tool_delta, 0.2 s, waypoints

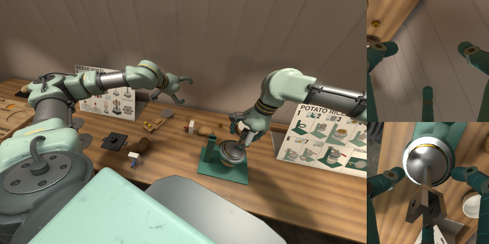R 228 446 302, -13 99 -6, 40 11 91, 74, tips 0 -45 147, 39 22 147, -39 23 147. L -8 399 558, 48 65 59, -78 1 62, 92, tips 0 54 147, 47 -27 147, -47 -27 147. Base. Head 30 49. Camera 682, 0 75 66, 100 0 0

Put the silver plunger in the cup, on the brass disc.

R499505477502503506501t500500500i500500500m499500500 L500500500500500500501t500500500i500500500m500500500 B500500500
